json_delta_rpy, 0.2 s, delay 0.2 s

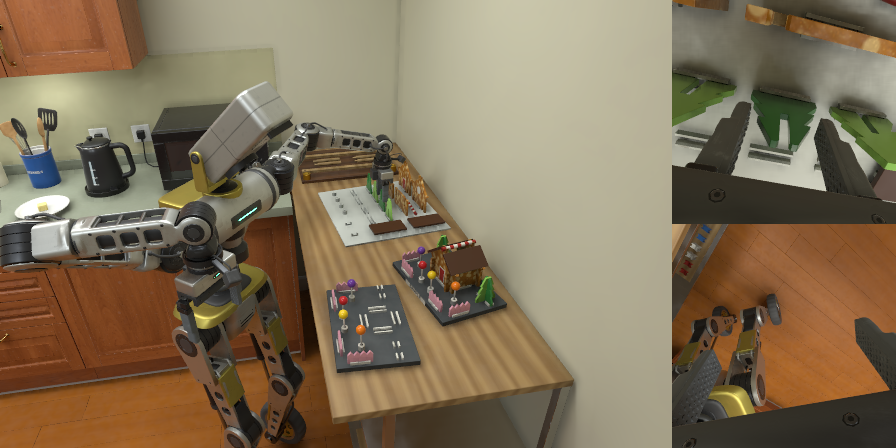R 288 -319 302, 0 0 -100, 0 -100 0, 110. L 172 701 67, 0 1 -100, 70 -72 0, 53. Base. Camera 851 -803 914, -44 74 -51, 87 49 -3

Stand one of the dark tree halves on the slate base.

{"left": {"grip": 0.46}}
